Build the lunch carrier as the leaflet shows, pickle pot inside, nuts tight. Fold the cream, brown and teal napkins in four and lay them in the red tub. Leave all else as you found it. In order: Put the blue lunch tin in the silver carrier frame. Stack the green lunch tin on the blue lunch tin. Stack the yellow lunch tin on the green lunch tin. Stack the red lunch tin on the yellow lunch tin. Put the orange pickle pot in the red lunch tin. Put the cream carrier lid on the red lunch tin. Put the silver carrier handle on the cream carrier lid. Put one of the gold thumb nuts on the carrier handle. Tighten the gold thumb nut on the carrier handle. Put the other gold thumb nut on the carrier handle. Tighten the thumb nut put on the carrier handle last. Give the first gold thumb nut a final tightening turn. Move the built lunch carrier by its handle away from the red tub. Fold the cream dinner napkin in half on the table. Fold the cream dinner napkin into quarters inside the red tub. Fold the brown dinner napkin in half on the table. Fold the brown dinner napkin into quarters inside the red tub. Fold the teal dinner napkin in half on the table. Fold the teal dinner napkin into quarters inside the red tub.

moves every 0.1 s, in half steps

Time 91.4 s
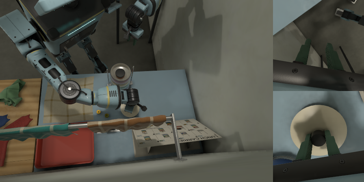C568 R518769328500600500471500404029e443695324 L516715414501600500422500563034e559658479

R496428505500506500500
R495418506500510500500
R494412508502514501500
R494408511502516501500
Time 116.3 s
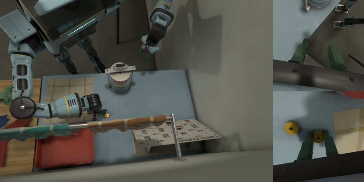C568 R468776321500600500402500479024e398695302 L536733399473595487445496583044e561675483

L517550460488522518500e505530471
L504552460488520521503e505534465
L494554459489520520500e503536461
L487556459489522520500e501540454
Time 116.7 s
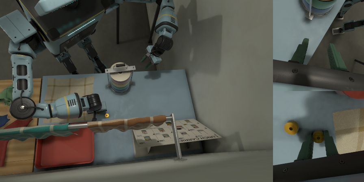C568 R468776321500600500402500479024e398695302 L538744390457589485460496591044e562682475

L484554459491520518500
L483552463492518517503
L481546467492516514500
L475544470494512511500
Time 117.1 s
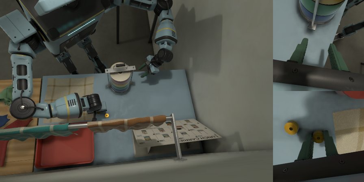C568 R468776321500600500402500479023e398695302 L534755382443581487474497596047e561691465

L472540475494508508500
L469536478495508506500
L472532480496506505500
L474530482498504503500e493514474
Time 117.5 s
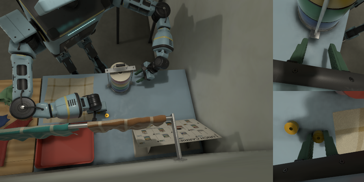C568 R468776321500600500402500479023e398695302 L528763377439578488480499598047e559698458

L478524485498504503500
L487516490499504502500
L494508495
hold
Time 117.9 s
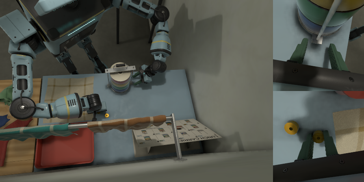C568 R468776321500600500402500479023e398695302 L524767374437577489483500598047e558700454

hold
L496502499500500500497
L494506498
L490510497
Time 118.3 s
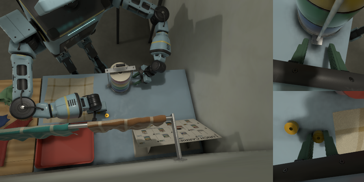C568 R468776321500600500402500479023e398695302 L523768374437577489483500598044e558700454

L485514496500500500497
L483516496
L484514498
L490512497
